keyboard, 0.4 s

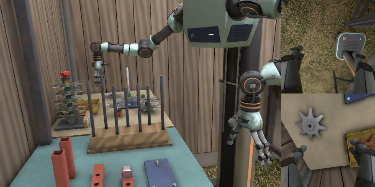R -287 287 1465, 0 100 7, -11 7 -99, 113, tips 0 -66 145, 12 64 146, -12 65 147. L 337 394 667, 0 100 0, -36 0 93, 126, tips 0 75 145, 12 -74 147, -12 -74 147. Base. Camera 422, -1 25 97, 100 5 0

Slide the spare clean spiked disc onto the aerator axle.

R> d37 f58 w61 k3 q7
